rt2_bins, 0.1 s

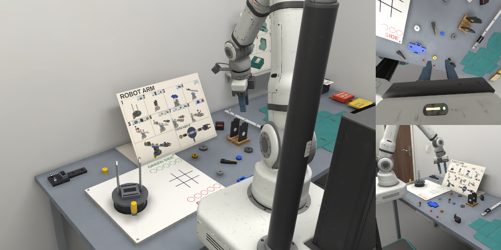R 432 -210 284, 2 -26 -97, 59 -78 22, 34. Base. Camera -457 674 827, 72 -52 -45, -57 -82 2

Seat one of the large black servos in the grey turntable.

0 122 111 117 119 134 145 177 128 128 128
